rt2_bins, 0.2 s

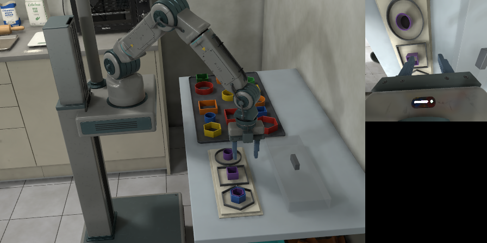R 473 -360 83, -1 -1 -100, 100 -1 -1, 59. Base. Camera 254 -1524 949, 1 85 -52, 100 -5 -6

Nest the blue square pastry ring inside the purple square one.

0 140 164 128 128 128 128 117 128 128 128
